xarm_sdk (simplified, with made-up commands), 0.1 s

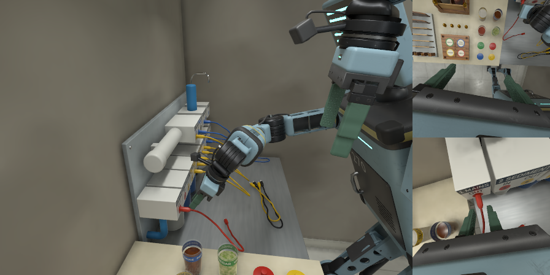R 640 84 214, 55 -3 -83, -5 -100 0, 26. L 356 331 561, 13 -2 -99, -17 -99 0, 110. Base. Camera 496 688 693, 15 -91 -38, -99 -15 -3
right.set_servo_cartesian([640.1, 84.0, 214.0, 179.7, -33.5, -2.6])
right.set_gripper_position(204)
left.set_servo_cartesian([355.5, 330.8, 561.2, 180.0, -7.7, -9.8])
left.set_gripper_position(850)
base.move(0.0, 0.0, 0.0)

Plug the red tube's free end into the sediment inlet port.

right.set_servo_cartesian([593.4, 71.7, 228.6, 179.4, -33.0, -13.8])
left.set_servo_cartesian([355.3, 331.2, 561.1, 180.0, -7.7, -9.8])
base.move(-0.1, 0.0, 0.0)
